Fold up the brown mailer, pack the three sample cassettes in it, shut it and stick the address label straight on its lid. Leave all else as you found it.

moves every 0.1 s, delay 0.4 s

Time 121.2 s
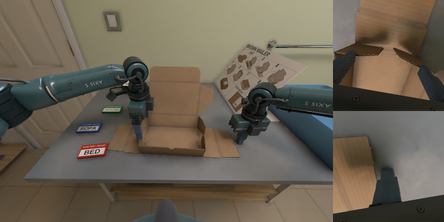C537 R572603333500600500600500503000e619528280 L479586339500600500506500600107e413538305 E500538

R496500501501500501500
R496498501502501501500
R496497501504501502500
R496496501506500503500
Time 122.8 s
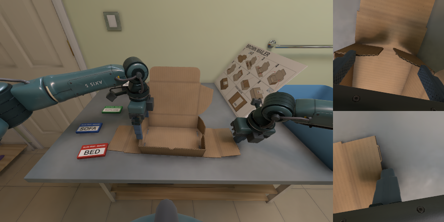C537 R569599333493594533599511491000e628532267 L479586340500600500506500600107e412538305 E500538

R493496501499502511500
hold
hold
hold
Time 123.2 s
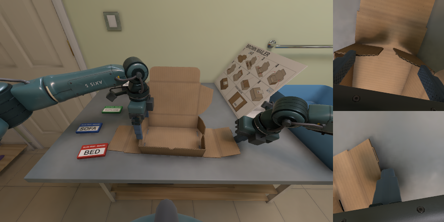C537 R568598333480591537593530477000e631534260 L479586340500600500506500600107e412538305 E500538

R493500502497496508500
R489498502495492516500
R487496502495491520500
R485494502495491520500
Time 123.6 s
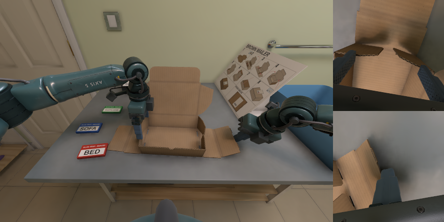C537 R568596333475589537591535476000e631535259 L479586340500600500506500600107e412538305 E500538

R484489503495491519500
R483485503496491517500
R488489503498494511500
R495497502499498504500
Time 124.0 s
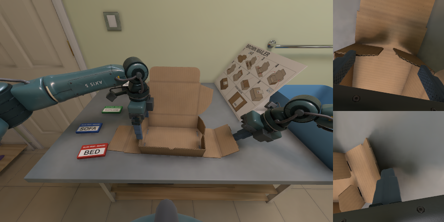C537 R565595333453583528583553482000e632537257 L479586340500600500506500600107e412538305 E500538

hold
hold
hold
R491496502499495506540e497498507
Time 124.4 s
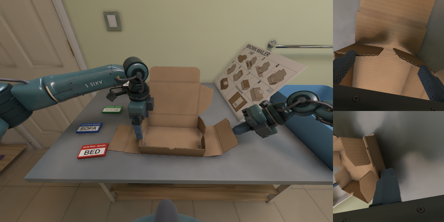C537 R559589334434573518572568488000e631537260 L479586339500600500506500600107e413538305 E500538

R483492502498490511540
R479493503497490512540
R478496502498492510540
R477500502499496507538
R476503502499499505500
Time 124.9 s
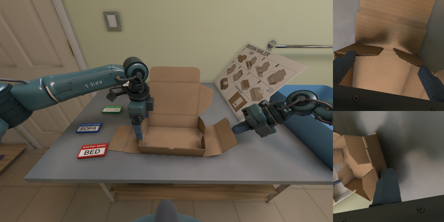C537 R557588334429569514568572491005e630537263 L479586340500600500506500600107e412538305 E500538

R474503503500500503500
R473501503
R472498503500500499500e491493515
R475496503500500498500
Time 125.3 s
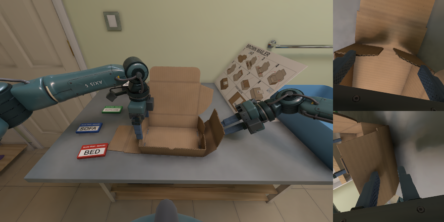C537 R548586335419559506559581495041e627539269 L479586339500600500506500600107e412538305 E500538

R485497503
hold
hold
hold
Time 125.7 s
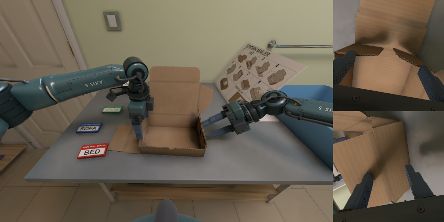C537 R536585335419558506558582496056e624537275 L479586339500600500506500600107e412538305 E500538

R500505503499499499482 L500522497499500500478
R501508504500498498500 L501522496499499500500
R496509505501499491500 L501521496
R491508505502500483500
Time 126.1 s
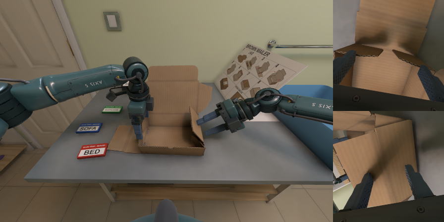C537 R533584336419558506558581496056e623537275 L479586339500600500506500600107e412538305 E500538

R492507505505501480500
R496506505507502479500
R497505505509503480500e485469510
R498505506511503482500e483468509
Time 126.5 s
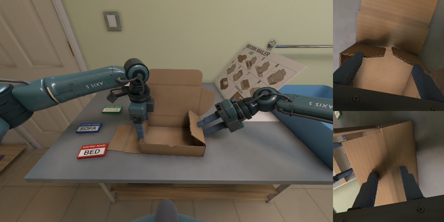C537 R532586336425565505565576498038e620533279 L479587339500600500506500600084e413538305 E500538

R499504507512503483500e482471508 L500514497
R499504508513504483500e482478509 L500510497e498501499
R500504508513505484500e483486510 L500506498
R500504507513505484500e482488512 L500502498500500500500
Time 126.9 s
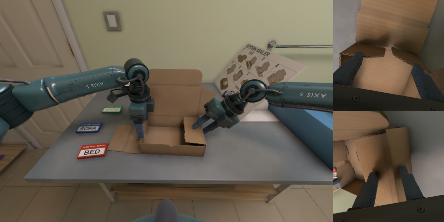C537 R531588337448584516585553502038e614520283 L479587339500600500505500600084e413538305 E500538

R501504507514506484500e482494514
R501504507515506485500e480498516 L500502499
R501506507514507485500
R501510506512508486500
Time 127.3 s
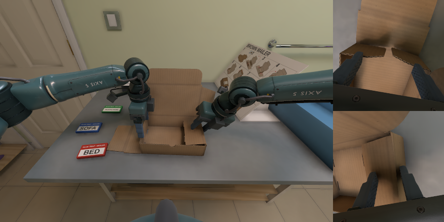C538 R530589339471589534595529505038e606512287 L479586338500600499505501600085e413537305 E500538

R502519504507506491500
R502526502501503496500
R502520501
R501509501499501499500
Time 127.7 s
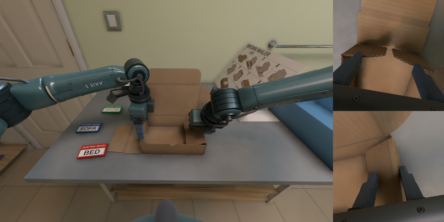C538 R530590341495584553600506499039e596511295 L479587338500600500505500600085e413537305 E500538

hold
hold
R504503501500498500490
R506504501500497500490
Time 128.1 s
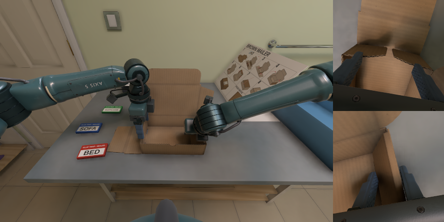C538 R530598341502583556600501495038e592514298 L479587338500600500505500600085e412537305 E500538

R507503501500498500464
R506502501e509506497
R505502500e506509499
R503503500e503508501
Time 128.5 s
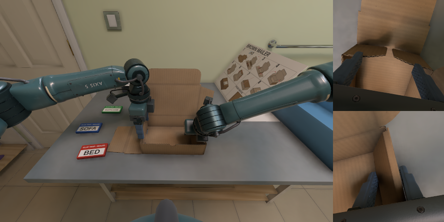C538 R531598342502583556600500497031e594514297 L479587338500600500505500600085e413537305 E500538

R502503500499500498500e501505501
R502502500
hold
hold
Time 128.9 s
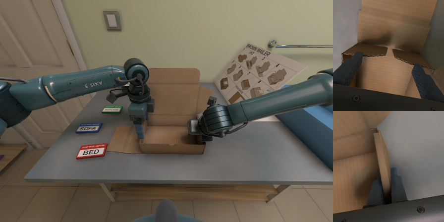C538 R533598342500583556600502498009e597517296 L479586338500600500505500600085e412537305 E500538

hold
R502505500501500499508 L498489502500499500497
R502509501503500499500 L495478503500501500500
R502513501505500499500 L486484502500511499500
R502515501504501499508 L477497502499522499497
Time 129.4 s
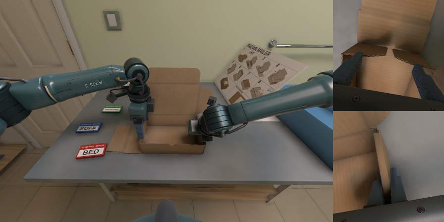C538 R533598342500583556600501498009e598517296 L479586338500600500505500600085e413537305 E500538

R502513500502501499500 L472505502499527500500
R501510500501500499500 L472506501500529500497
L471506501500529500500
L471506501499529500497
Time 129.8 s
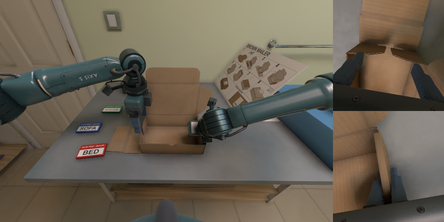C538 R533599342501580560600501498010e597519297 L475580338501600500516500599079e408535303 E500538

L471507501499530501500
L473507502500528500497
L484504501500517500500
L494501501500506500497
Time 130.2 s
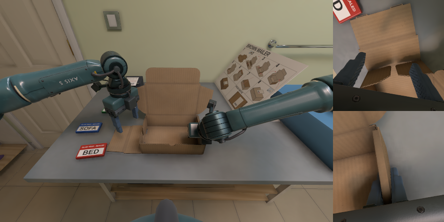C538 R533600342501580560600501498010e597519297 L462582339501600500557500582073e399537297 E500538

L500500501
L501501501499499500497
hold
L500501501500500501497
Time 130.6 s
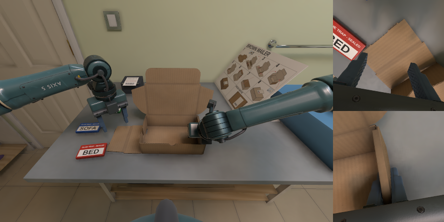C538 R533600342501580560600501498009e597519297 L453585339500600500581500559067e394539293 E500538

hold
L500500500500500500497
hold
L500500501500500500497
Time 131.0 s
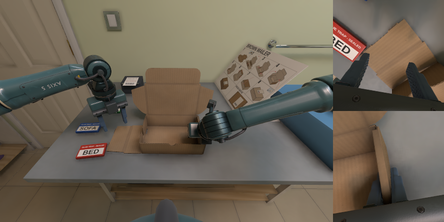C538 R533600342501580560600501498009e597519297 L453585339500600499580500559061e394539294 E500538

hold
L500501501500500500497
hold
L500501501500500500497
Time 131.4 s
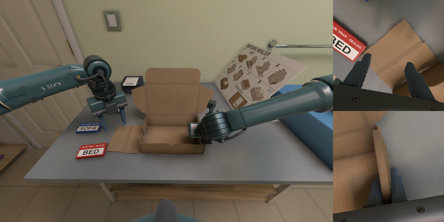C538 R533600342501580560600501498009e597519297 L453584339500600500580500559055e394539294 E500538

hold
L500500501499500500497
hold
L501501501500500500497
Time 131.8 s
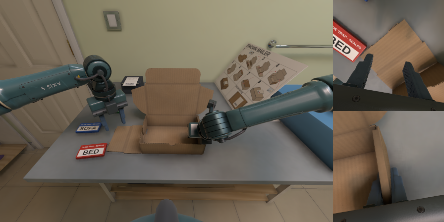C538 R533600342501580560600501498009e597519297 L453584339500600500580500559049e394539293 E500538

hold
L500501500500500500497
hold
L500500501500500500497
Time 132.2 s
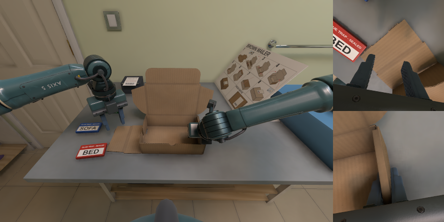C538 R533600342501580560600501498009e597519297 L453584339500600499580500559043e394539294 E500538

hold
L500501501500500500497
hold
L500501501500500500497
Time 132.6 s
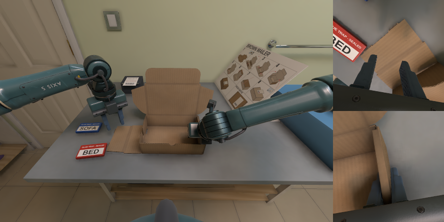C538 R533600342501580560600501498009e597519297 L453584339500600500580500559037e394539294 E500538

hold
L500500501499500500497
hold
L500501501500500500497
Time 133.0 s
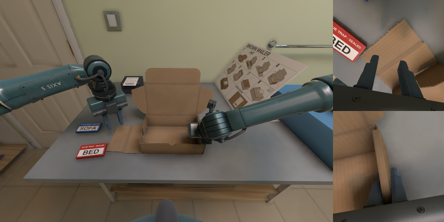C538 R533600342501580560600501498009e597519297 L453585339500600500580500559031e394539294 E500538

hold
L500501500500500500497
hold
L500500501500500500497
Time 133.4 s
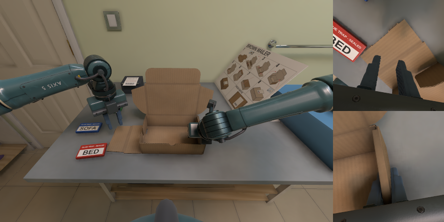C538 R533600342501580560600501498009e597519297 L453584339500600499580500559025e394539294 E500538

hold
L500501501500500500497
hold
L500501501500500500497
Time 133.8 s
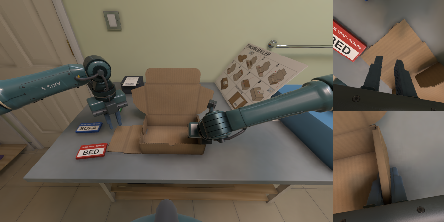C538 R533600342501580560600501498009e597519297 L453585339500600500580500559019e394539294 E500538

hold
L500500501500500500497
hold
L500501500499500500497
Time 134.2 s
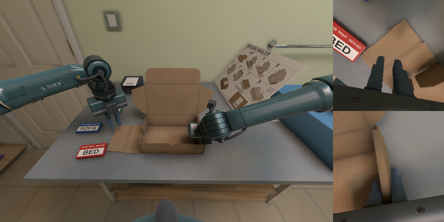C538 R533600342501580560600501498009e597519297 L453585339500600500580500559013e394539293 E500538

hold
R502509500502500499490 L501501501500500500495
R501507501501500499500 L496505501500508500500
R501504501500500500500 L488512501500520500500
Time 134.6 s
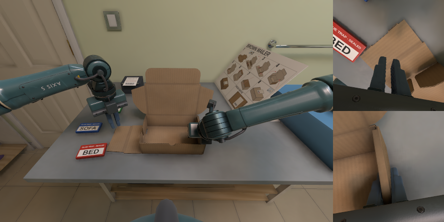C538 R533600342501580560600501498009e597519297 L453584339500600500580500559006e394539293 E500538

R501503502 L482516501500527500500
L481517501500529500500
L482517500500529500500e490504490
R501503501 L482518501500530500500e490502490
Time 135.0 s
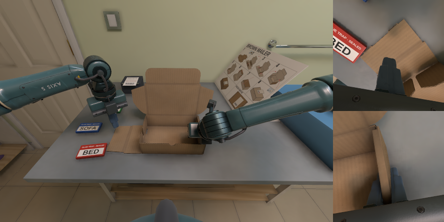C538 R533600342501580560600501498009e597519297 L451586339500600500586500552000e392540292 E500538

L485518501500525500500
L490517500500516500500
L495517500500508500500
L498517500500503500500
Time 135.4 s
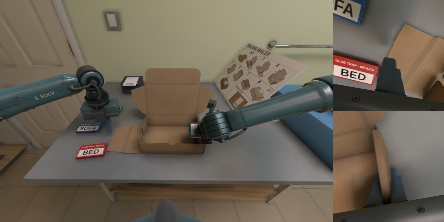C538 R533601342500580560600501498009e597520297 L443594339500600500600500510000e388543287 E500538

L500513500
hold
L500507500
hold
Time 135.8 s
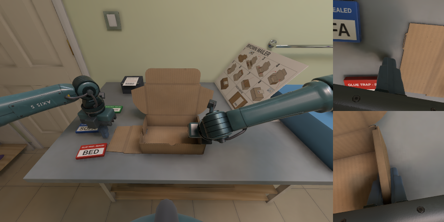C538 R533600342500580560600501498009e597519297 L439601339500600500599500488000e386545286 E500538

hold
L501505500
L502502500
L507500500
L513500500
L511500500
L505500500
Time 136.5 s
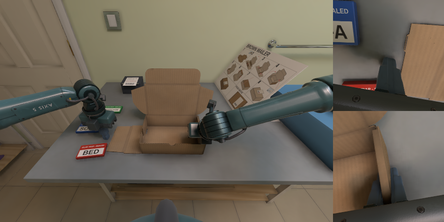C538 R533600342500580560600501498009e597519297 L439602339500600500599500488000e386545286 E500538

hold
hold
R500503501500501500500
hold
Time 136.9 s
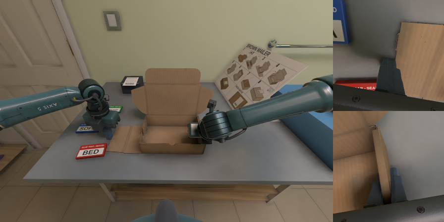C538 R533600342500580560600501498009e597519297 L443602339500600500599500488000e388545288 E500538

hold
L502499501501500499500
L503498501502499499500
L503497500504499498500
L503495500506499497500
L503495500508499496500
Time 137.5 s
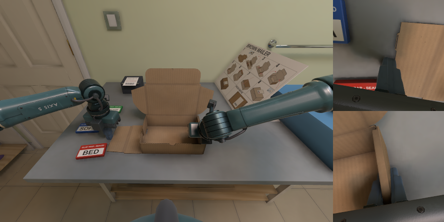C538 R533600342500580560600501498009e597519297 L443602339500600501599500488000e388545288 E500538

L503496500509499496500
R500503500 L503497500510499496500
L503497500510499495500
L503498499509498495500
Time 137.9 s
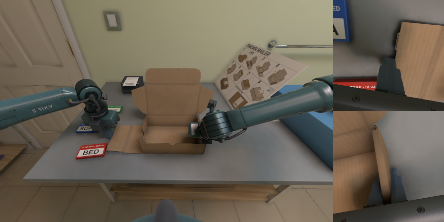C538 R533600342501580560600501498009e597519297 L443600339503600510600498490000e385545285 E500538

L504498499509495494500
L503498500508492493500
L503498500506490492500
L503497499504489490500
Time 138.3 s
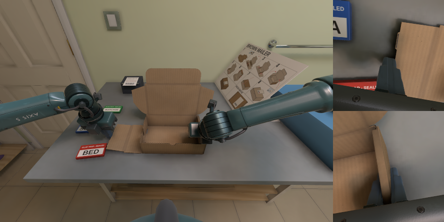C538 R533600342500580560600501498009e598519297 L443599339508597524600494492000e381545279 E500538

L503496499502489487500
L504495499499491485500
L505494499497495485500
L505496500498498490500
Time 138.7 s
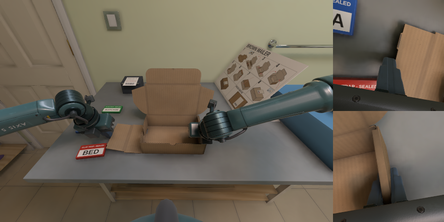C538 R533600342501580560600501498009e598519297 L444598339514593535598483506000e377546273 E500538

hold
hold
hold
L506498500497504492500
